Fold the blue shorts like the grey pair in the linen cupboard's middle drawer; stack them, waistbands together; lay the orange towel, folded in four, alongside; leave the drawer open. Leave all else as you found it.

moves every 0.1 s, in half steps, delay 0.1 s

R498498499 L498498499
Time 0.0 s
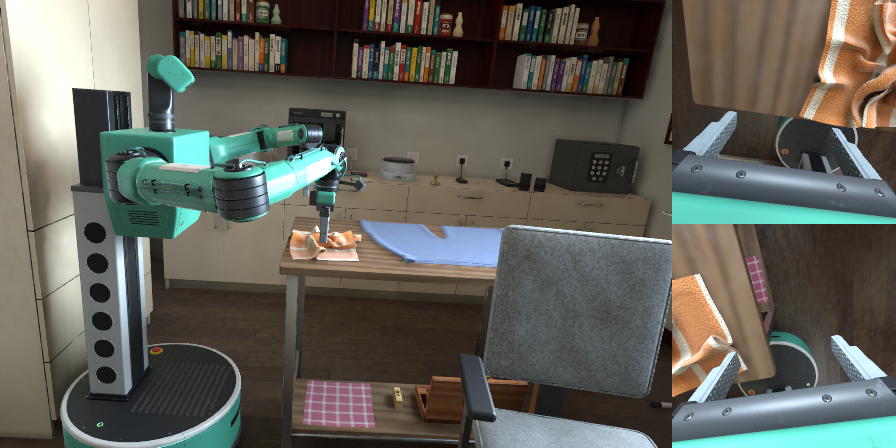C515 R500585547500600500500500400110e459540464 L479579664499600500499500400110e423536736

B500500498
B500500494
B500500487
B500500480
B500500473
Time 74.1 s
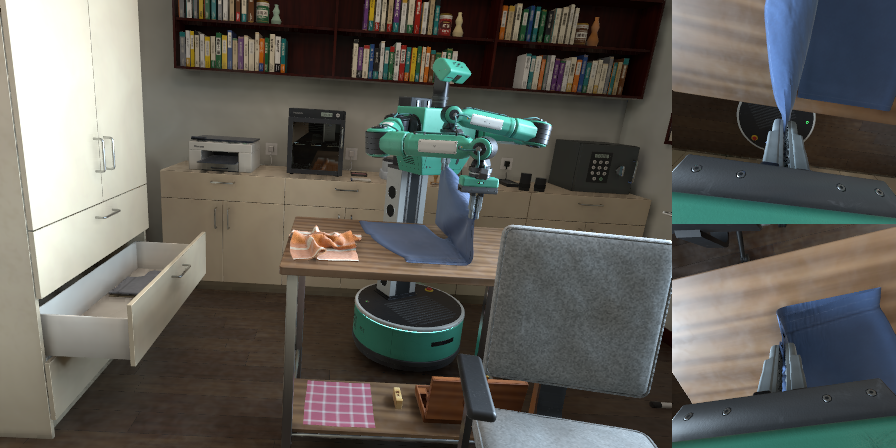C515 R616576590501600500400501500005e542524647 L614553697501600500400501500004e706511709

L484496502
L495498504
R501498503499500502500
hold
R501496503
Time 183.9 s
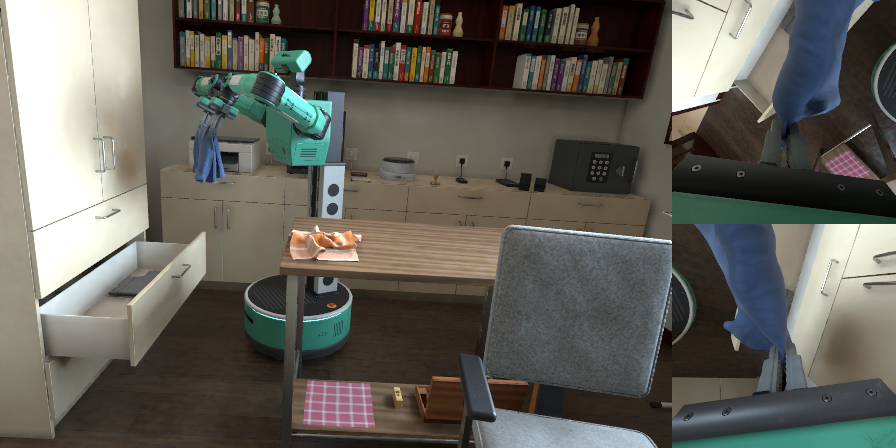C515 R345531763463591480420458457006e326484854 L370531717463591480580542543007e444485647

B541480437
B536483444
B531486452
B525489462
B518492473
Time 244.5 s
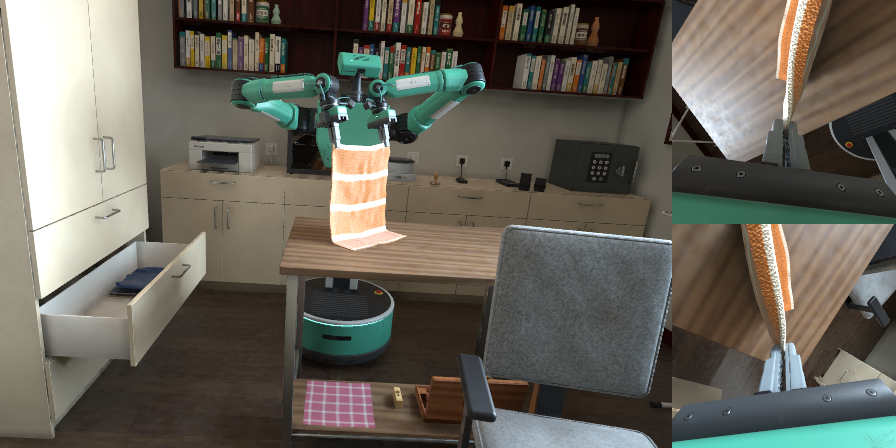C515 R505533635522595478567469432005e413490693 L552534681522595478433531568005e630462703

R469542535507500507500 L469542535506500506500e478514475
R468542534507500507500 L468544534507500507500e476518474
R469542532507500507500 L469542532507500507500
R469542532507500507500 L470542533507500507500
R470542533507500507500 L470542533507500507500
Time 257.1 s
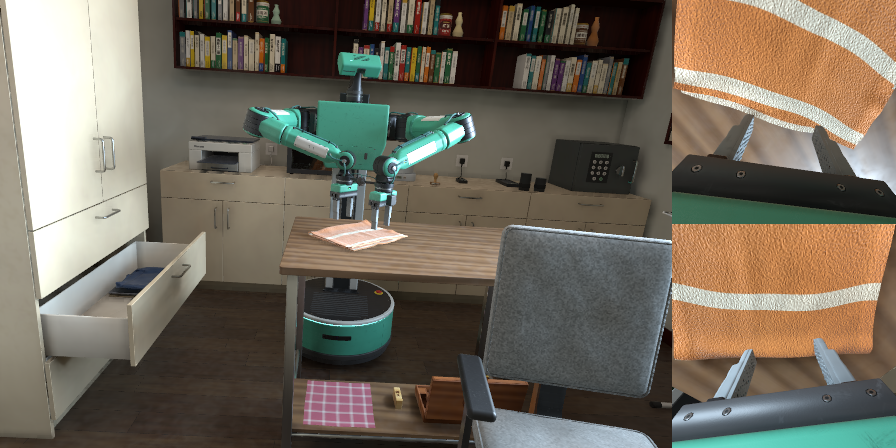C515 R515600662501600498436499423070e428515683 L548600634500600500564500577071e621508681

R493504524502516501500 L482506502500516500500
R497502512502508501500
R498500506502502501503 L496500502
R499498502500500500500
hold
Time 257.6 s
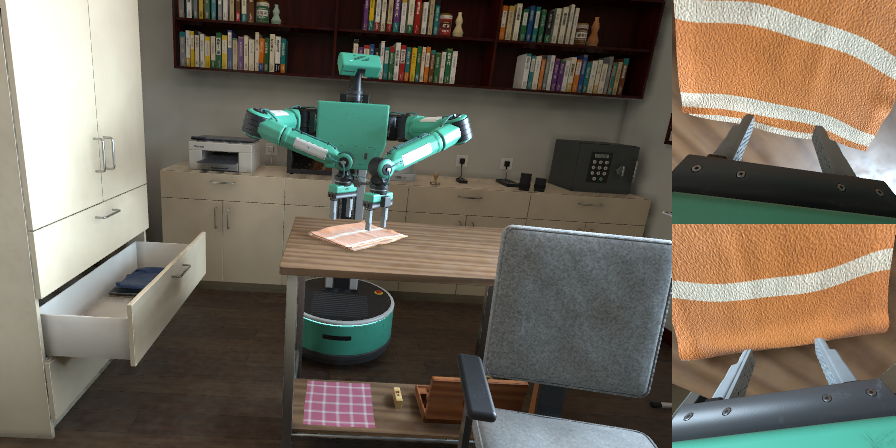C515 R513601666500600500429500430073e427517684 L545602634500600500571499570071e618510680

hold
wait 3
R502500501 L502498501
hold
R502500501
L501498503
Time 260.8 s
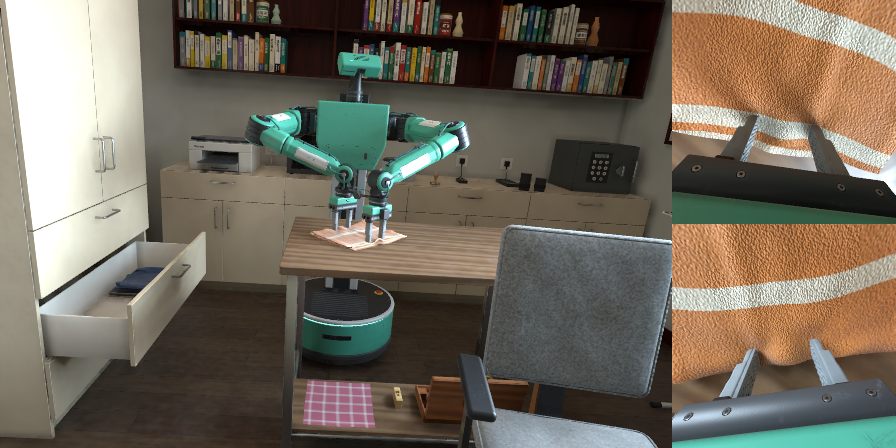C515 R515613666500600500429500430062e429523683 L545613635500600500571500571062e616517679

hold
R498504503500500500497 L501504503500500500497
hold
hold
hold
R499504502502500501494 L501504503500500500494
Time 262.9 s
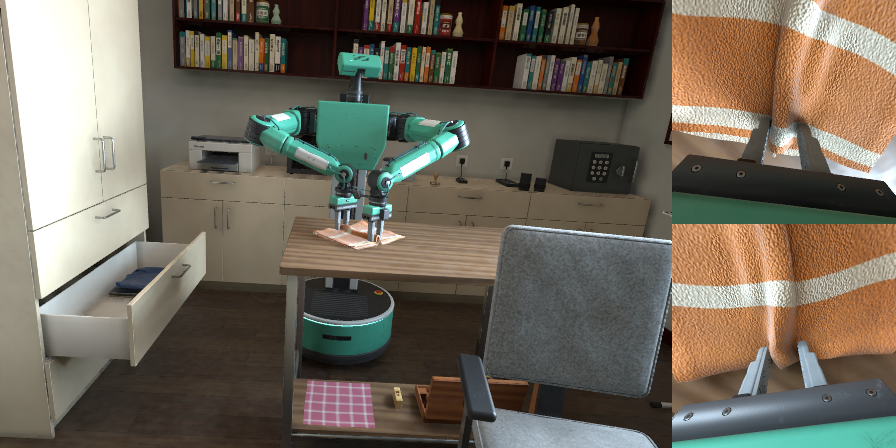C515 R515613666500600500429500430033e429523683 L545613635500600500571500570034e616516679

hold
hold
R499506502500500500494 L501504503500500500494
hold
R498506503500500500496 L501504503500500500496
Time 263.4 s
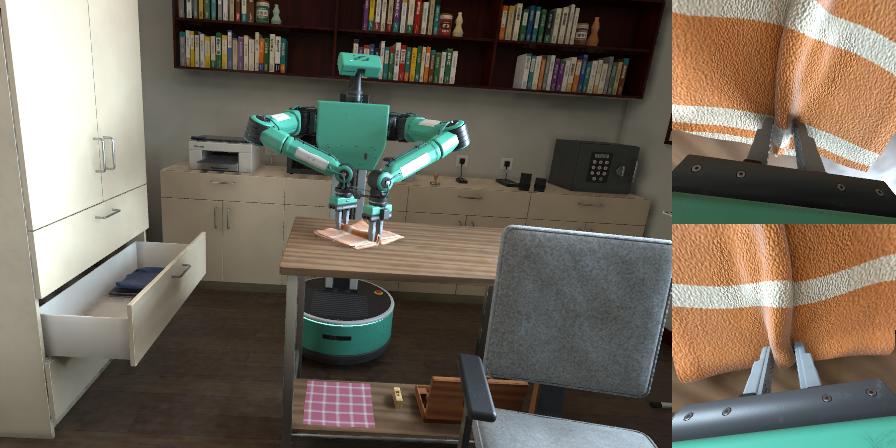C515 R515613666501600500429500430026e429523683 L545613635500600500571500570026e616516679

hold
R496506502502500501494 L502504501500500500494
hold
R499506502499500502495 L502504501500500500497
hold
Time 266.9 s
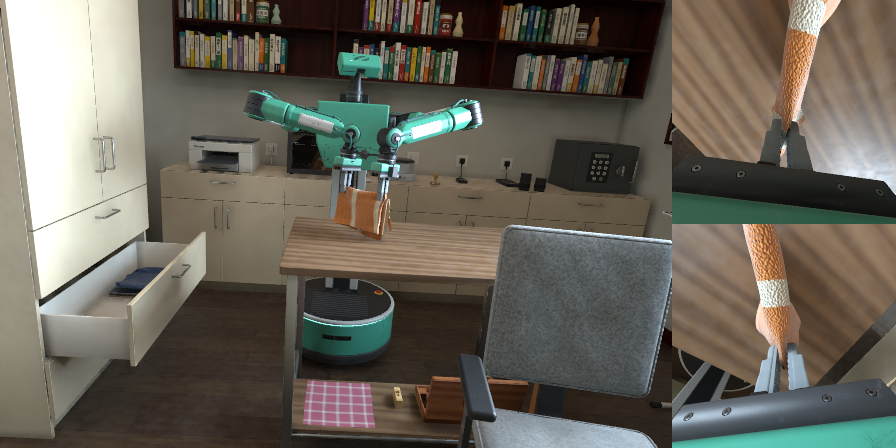C515 R516575666495600493433492426010e428500684 L549575637495600493566508574008e628496686

R542460509493486507500 L558458525494486506500
R547462510493488507500 L561462527492488504500
R547468510491488506500 L559470527492488504500
R544474510492486504500 L557474526494488506500e557496548
R542478509492486504500 L555478525491488506500e555496551
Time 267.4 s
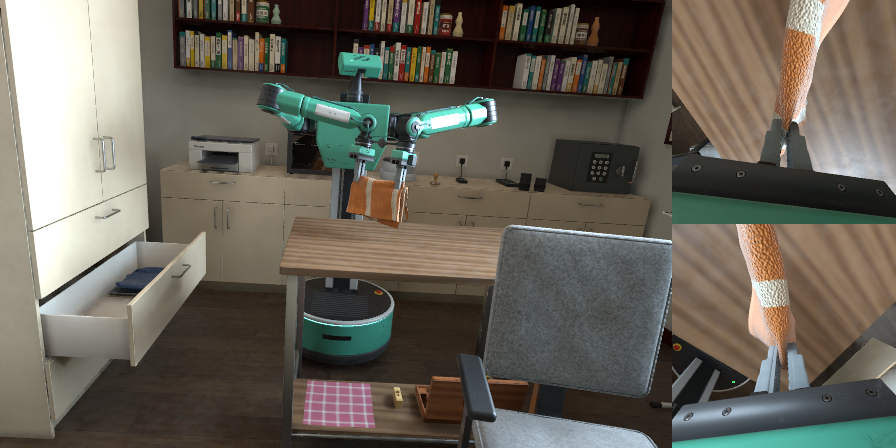C515 R528565668490599486443483419010e441493683 L565565643491599486557516581008e645493698

R542482509491488506500 L554480524489486505500
R545482509489488505500 L555482525492486504500
R547482510489486505500 L555482525492486504500
R547486510491486506500e554484503 L557484526489486505500
R547488510491486506500e555486504 L557486526489488505500
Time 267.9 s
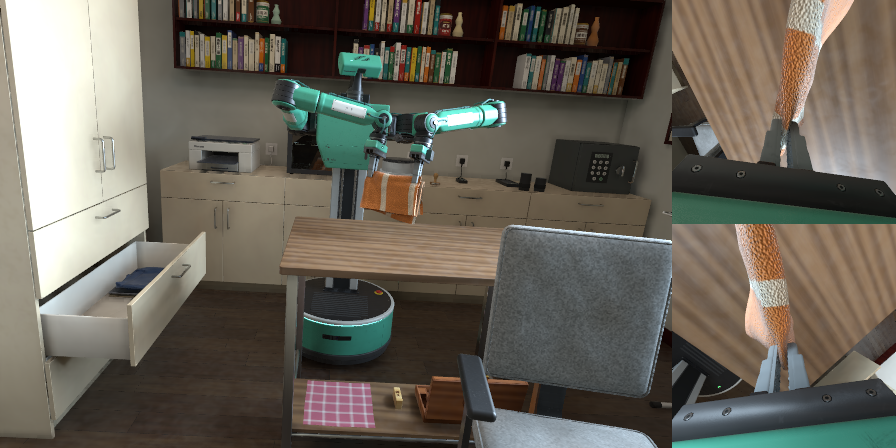C515 R541560670488597477454474415010e454489682 L580560649488597477546526585008e660494714

R545490511491488503500e553490504 L555490525492488504500
R542492509491490503500 L549494524493488503500
R532494507493492503500 L538496519493492503500
R523496506496494502500 L527496513496494502500
R509498504497496501500 L512496508497496501500
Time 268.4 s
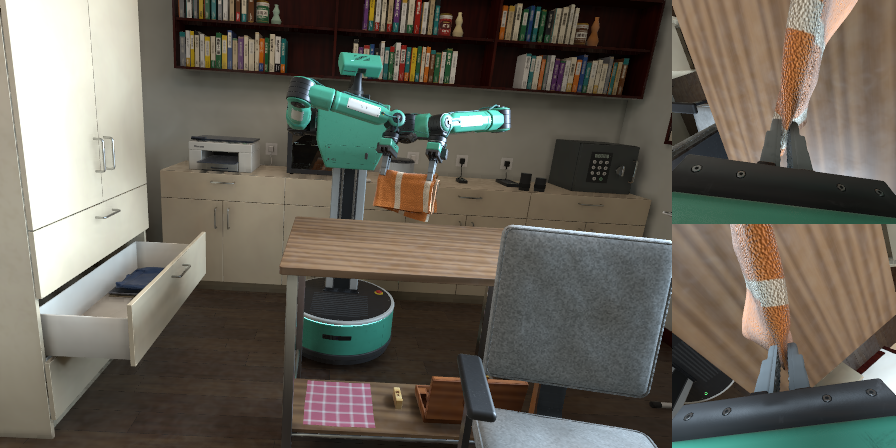C515 R552559672487594469463467413010e468486683 L593559655487594469537533587008e672499730

hold
hold
hold
hold
hold
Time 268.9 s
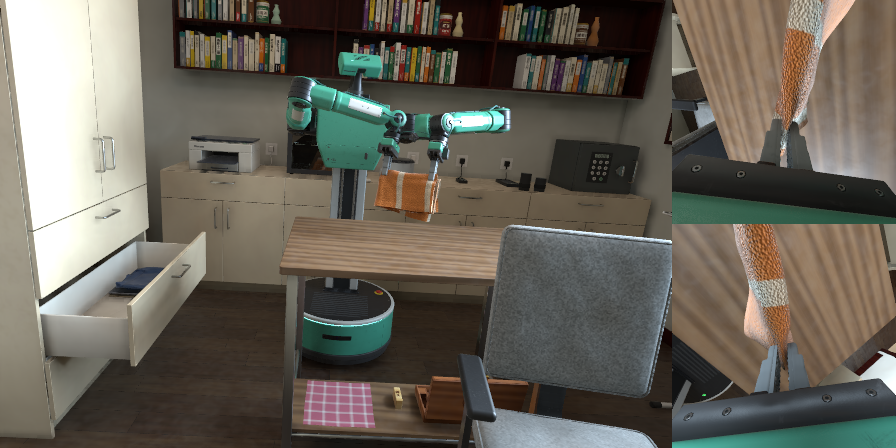C515 R553559672487594468464466413010e469486684 L594559656487594469536534587008e673500732

L499498502
R498498503
hold
hold
hold
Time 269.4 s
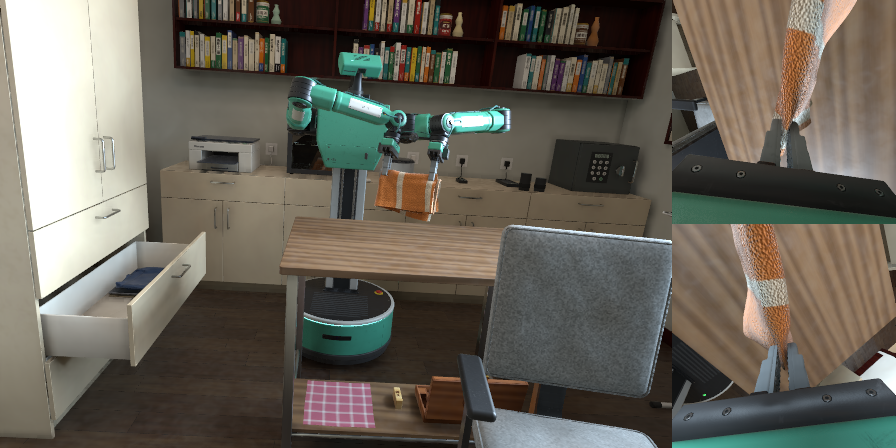C515 R553559672487594468464466413010e469486684 L594559655487594469536534587008e673500732

hold
hold
hold
hold
hold
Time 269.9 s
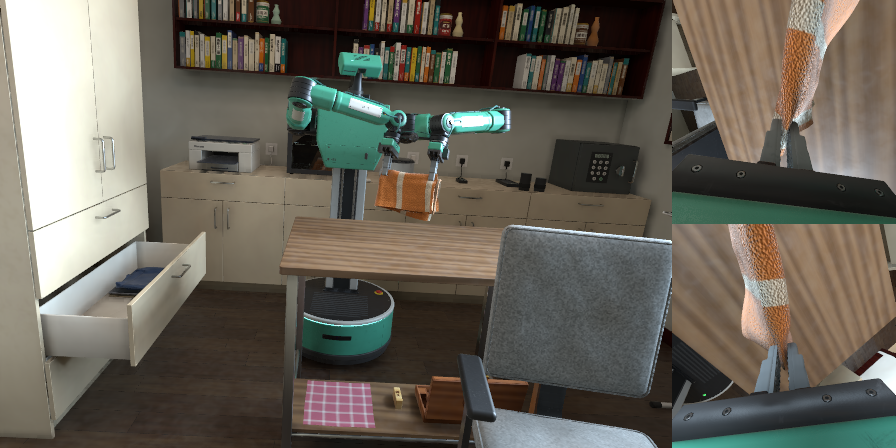C515 R553559672487594468464466413010e469486684 L594559655487594469536534587008e673500732

hold
hold
hold
hold
hold
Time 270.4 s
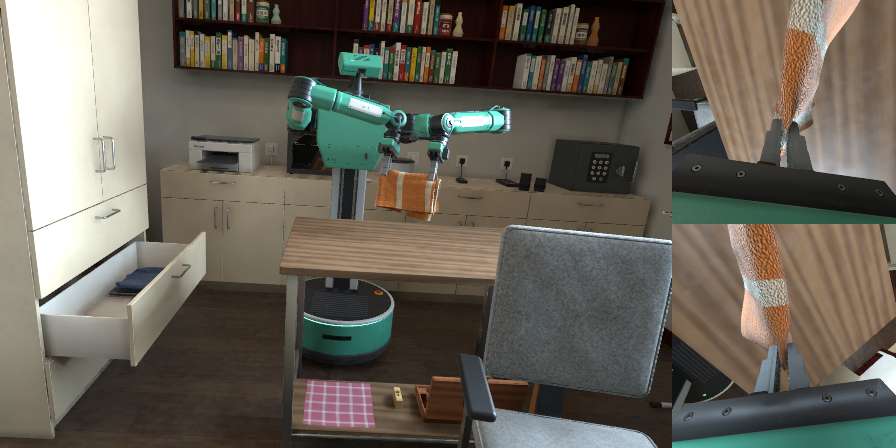C515 R553559672487594468464466413010e469486684 L594559655487594469536534587008e673500732

hold
hold
hold
hold
hold
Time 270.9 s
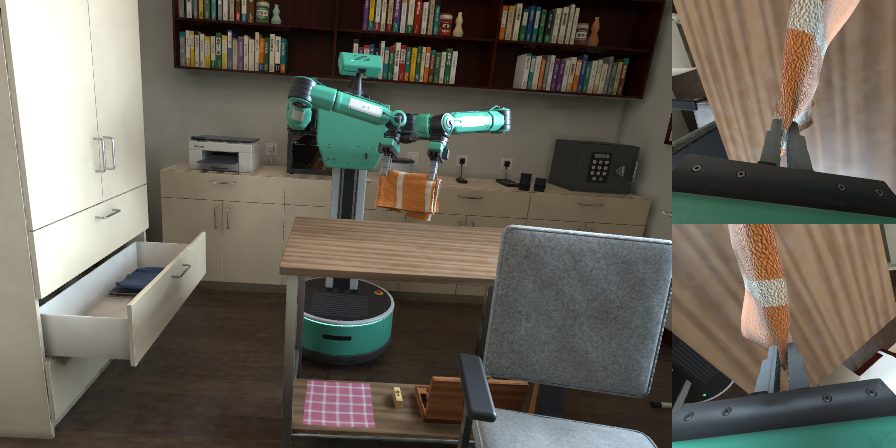C515 R553559672487594468464466413010e469486684 L594559655487594469536534587008e673500732

B500497495
B499489482
B498478465
B497469451
B496463440
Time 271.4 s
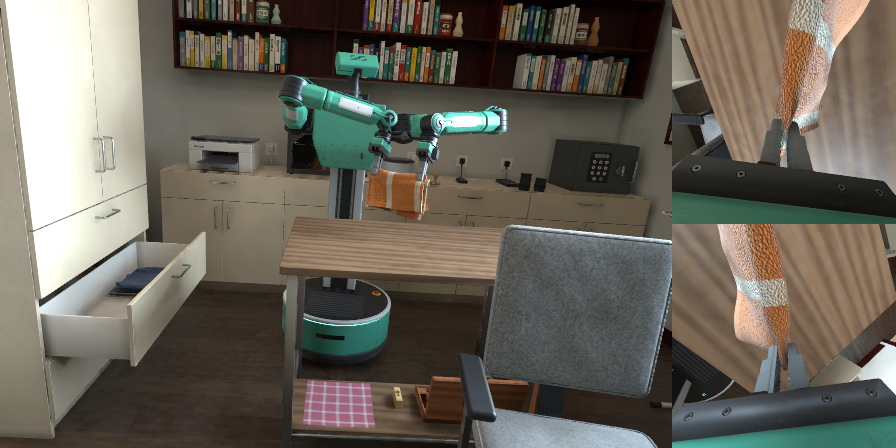C515 R539559671485594470458466416010e459486687 L579559651484594470542534584008e665500724

B495459434
B495458431
B495460434
B496464441
B497470451
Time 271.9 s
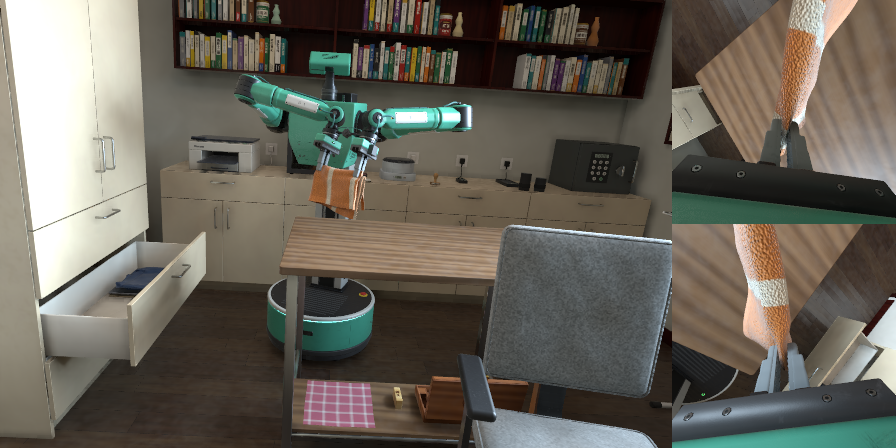C515 R486559676478594474439466428010e414486710 L520559647478594474561534572008e623500696

B498479465
B499489482
B502496491
B507495485
B514488470
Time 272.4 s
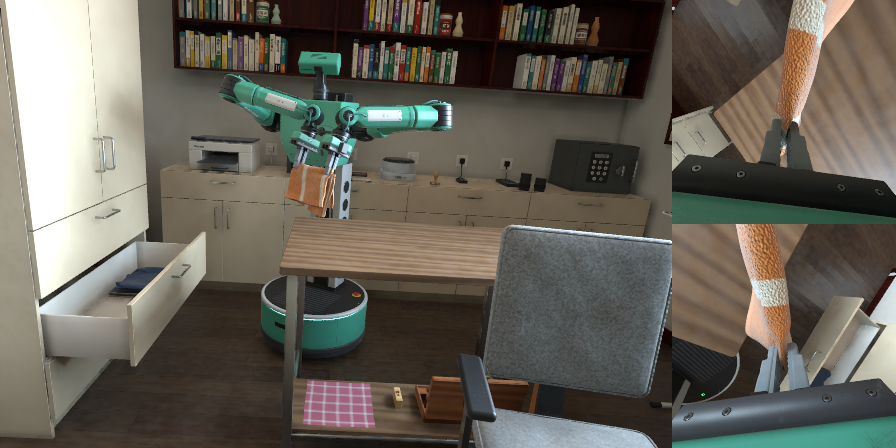C515 R467558680475594476433466435010e396486724 L498559648475594476567534566008e601500687

B521481455
B527476443
B530473435
R502498504500502500497 B531471431
B532470429
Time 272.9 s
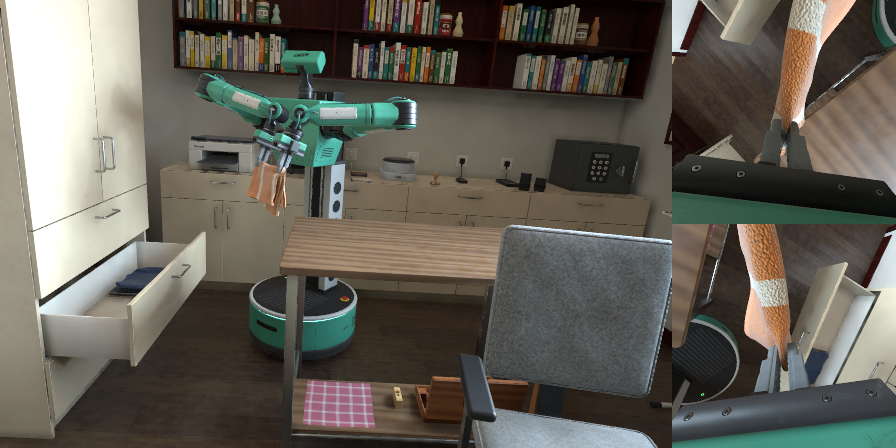C515 R425559680472594482421466449010e368486736 L449559643472594482579534551008e564500663

B531472431
B528474437
B525478446
B519483458
B513489472
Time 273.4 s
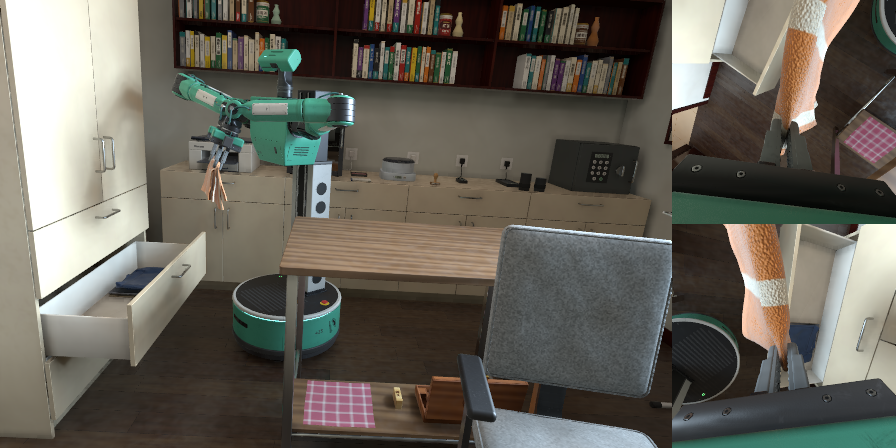C515 R379559692468594489411466469009e335486760 L394559650468594489589534531008e508500642

B506495487
B507500489
B517503478
B530503462
R484504499 B541503448
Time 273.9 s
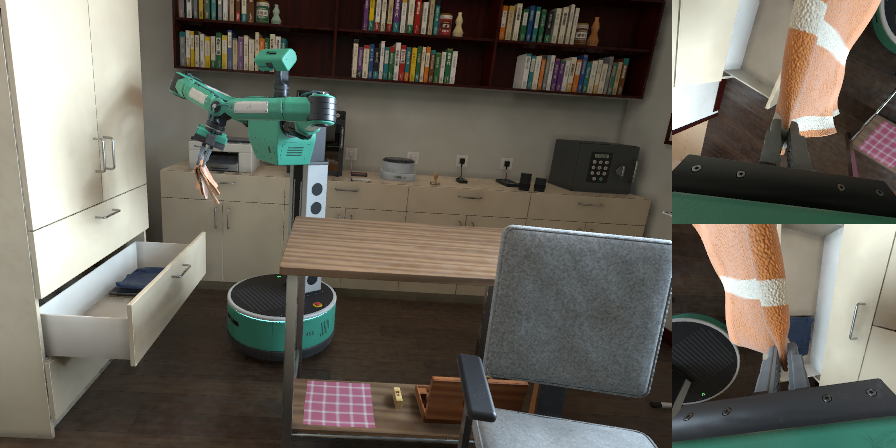C515 R367558694466594491409465476009e326486767 L378558652466594491591535524008e489500636

B547503441
B548504440
B544503444
B534503455
B523502469
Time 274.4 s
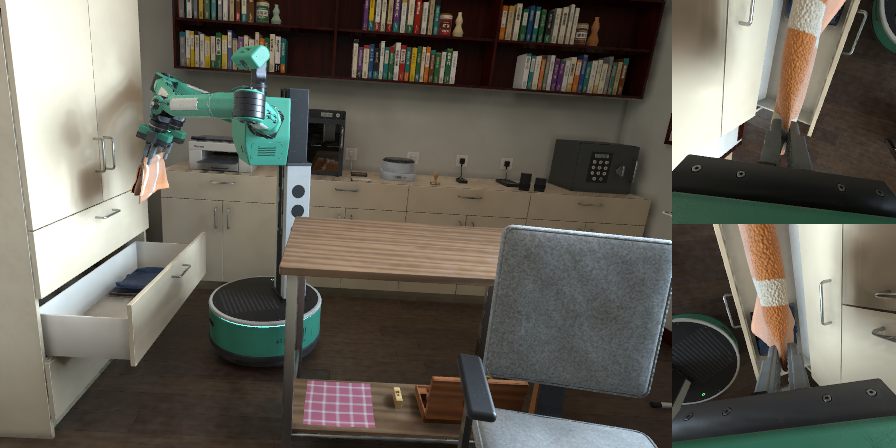C515 R326559698466594499406466496009e304486779 L328559654466594499594534504008e435500616

B511501485
hold
hold
hold
hold
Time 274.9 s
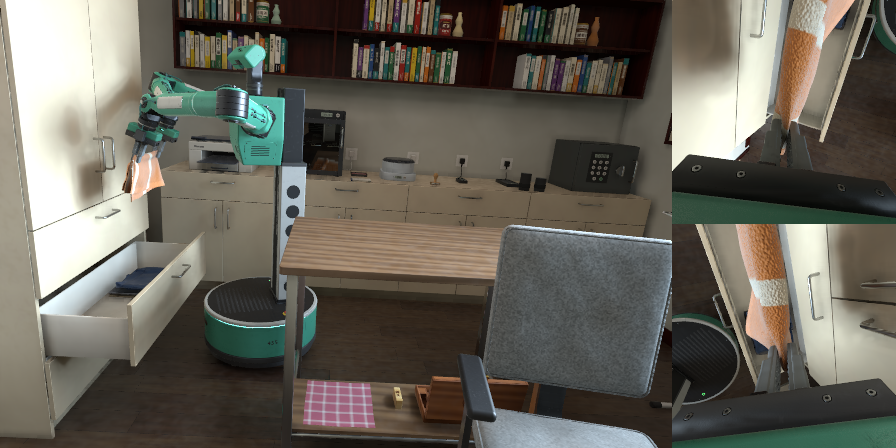C515 R321558701466594500406466500009e299485782 L321558656466594500594534501008e421500613

hold
hold
L503496502
hold
hold
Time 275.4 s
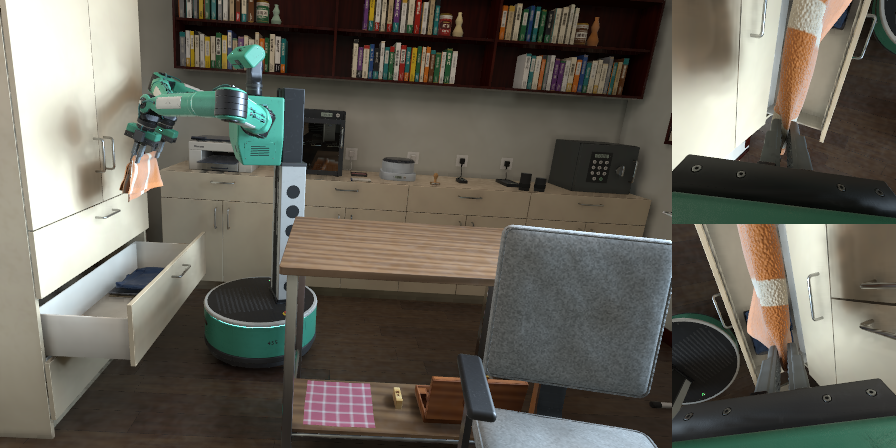C515 R320559701466594500406466500009e299486783 L320559656466594500594534501008e420500613

hold
hold
hold
hold
hold
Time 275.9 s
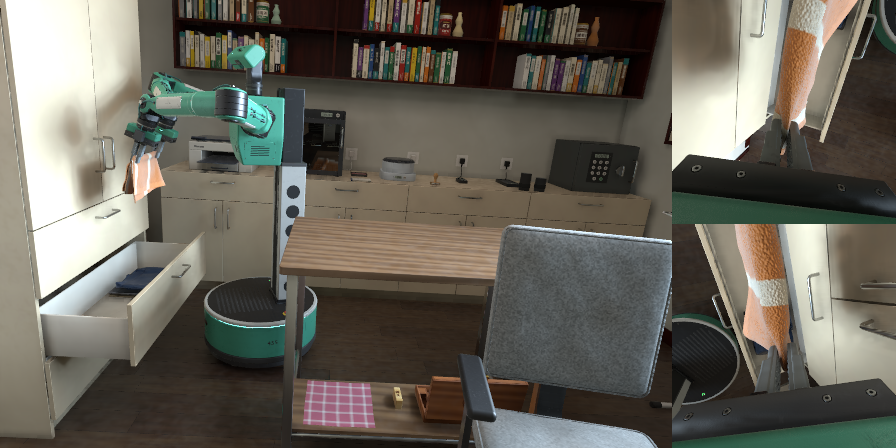C515 R320559701466594500406466500009e299486783 L320559656466594500594534501008e420500613

R501500503 L501500503
R501508503e501512498 L501508503e497510501
R501520503e501524498 L501518503e497522501
R502530504e499536497 L502528501e498534499
R502538501e499540497 L502538501e498538499
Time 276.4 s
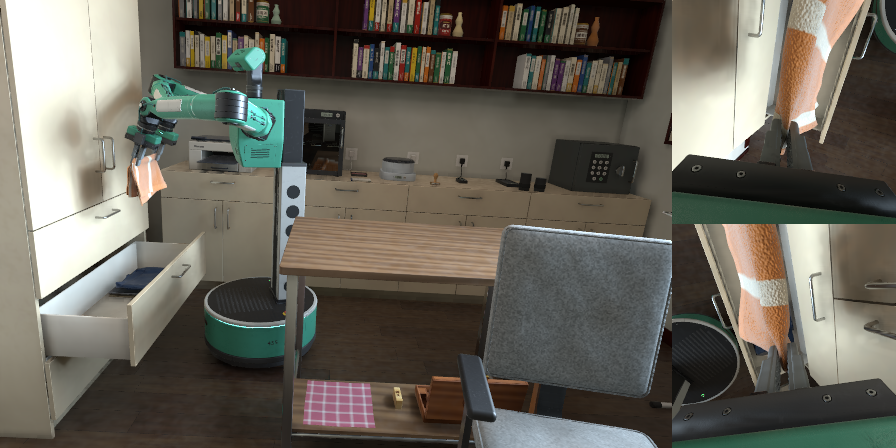C515 R320562701466594500406466500009e299488783 L320562656466594500594534501008e420502613

R501548503e499548497 L503548502e497544501
R502546504e499550497 L501546503e497546501
R502542504e498548499 L501542503e497544501
R501538503e499544497 L501538503e497542501
R501536503e501540498 L502536504e497540501
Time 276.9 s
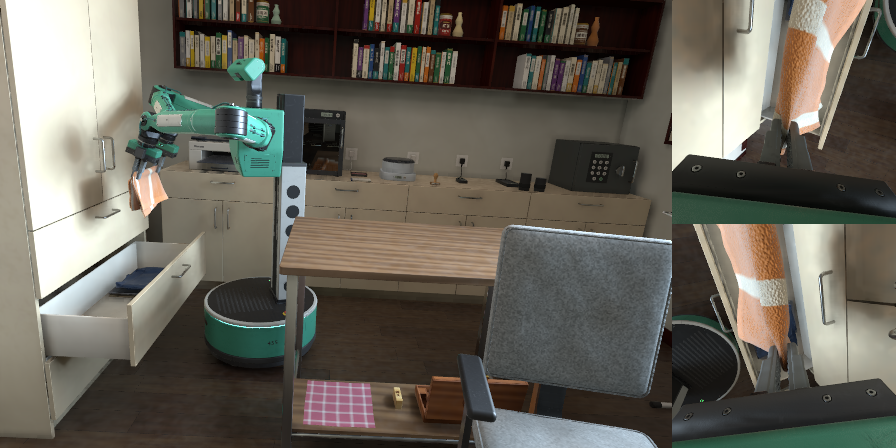C515 R320575701466594500406466500009e298500782 L320575656466594500594534501008e420514613

R501536503e501542498 L501536503e497540501
R502540504e501546498 L502538501e497544501
R501544503e499548497 L502544501e498546499
R502538501e499542497 L501538503e498540499
R502532501e501538498 L501532503e497536501
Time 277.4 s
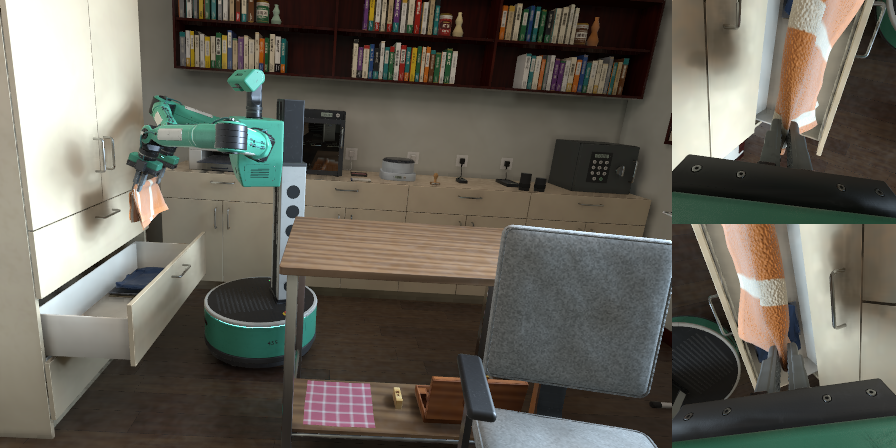C515 R320586701466594500406466500009e298511782 L320587656466594500594534501008e420525613

R502538504e501542498 L501536503e497540501
R502540504e500544500 L502540501e498544499
R501540503e500544500 L502538501e498542499
R501538503e500544500 L502538501e498540499
R501536503e500542500 L501536503e497540501
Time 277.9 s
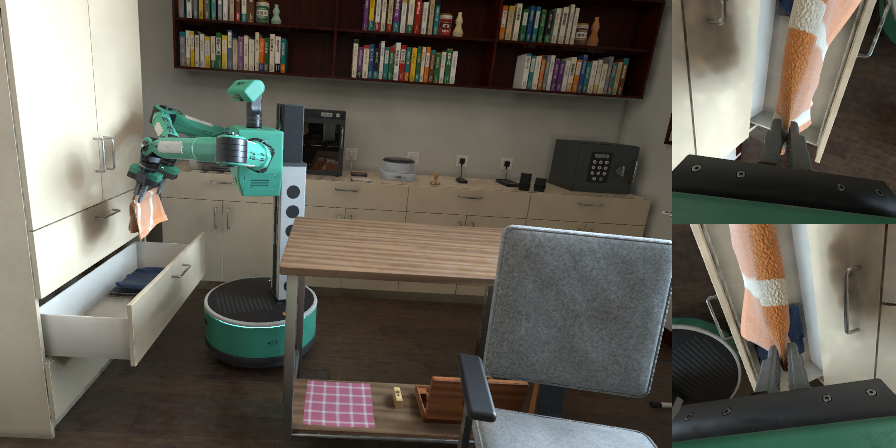C515 R320597701466594500406466500009e298522782 L320597656466594500594534501008e420536613

R501540503e501544498 L501538503e497544501
R501540503e501544498 L501538503e498544499
R502534501e500542500 L502534501e500542500
R502524501e500536500 L502524501e500534500
R501512503e500522500 L502512501e499520502
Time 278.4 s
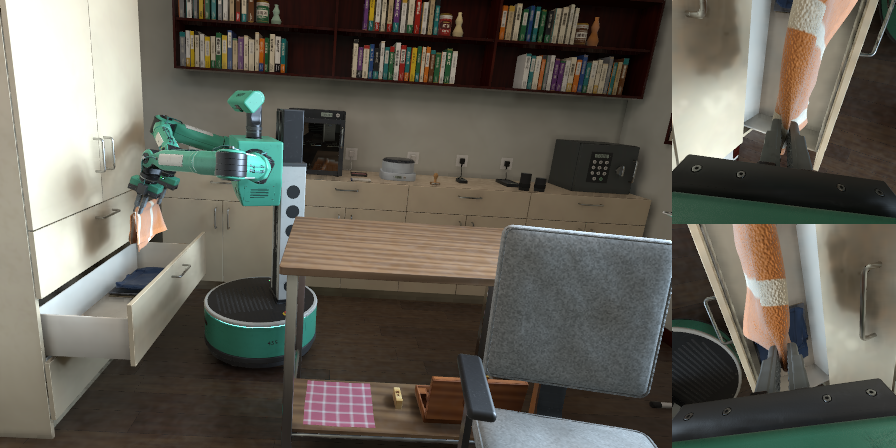C515 R320607701466594500406466500009e299533782 L320608656466594500594534501008e420547613

hold
R502500504 L502500504
hold
hold
hold
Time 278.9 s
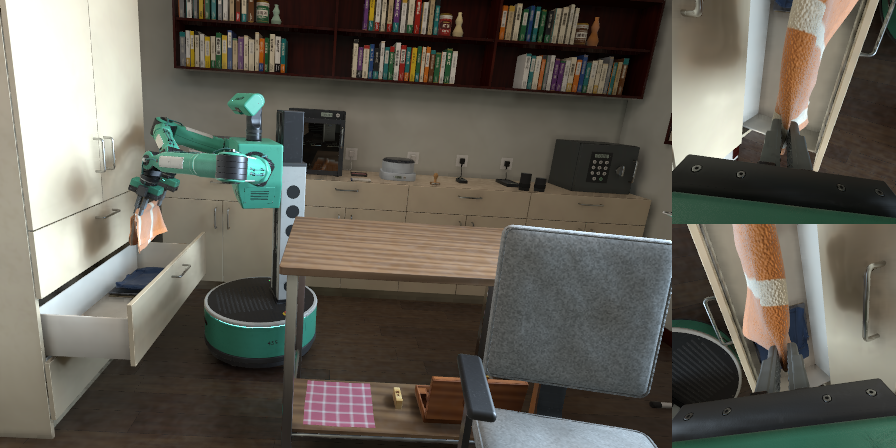C515 R320608701466594500406466500009e299536783 L320609656466594500594534501008e420550613

hold
hold
hold
hold
hold
